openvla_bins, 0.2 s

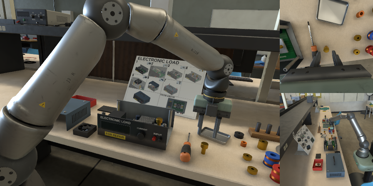R 229 134 626, -5 95 30, 92 16 -35, 38. Base. Camera 388, 6 -95 -30

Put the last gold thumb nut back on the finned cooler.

127 134 129 128 128 128 88 128 128 128
